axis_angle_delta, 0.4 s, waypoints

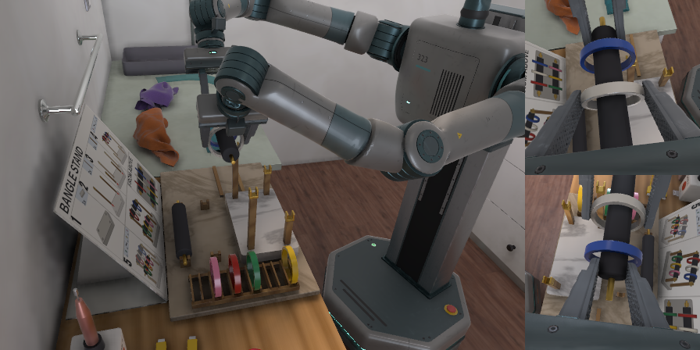R 699 -163 276, 19 57 -80, 95 -32 0, 35. L 725 -78 271, -20 -60 -77, -95 32 0, 79. Base. Camera 1072 590 682, -46 -69 -56, -85 53 4

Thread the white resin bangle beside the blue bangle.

right position: 0.0 0.0 0.1; rotation: 0.86 -0.50 -0.02 0.2; gripper: 0.1
left position: -0.3 -0.9 -0.5; rotation: -0.95 0.23 0.21 0.3; gripper: 6.9
base: 0.0 0.0 0.0
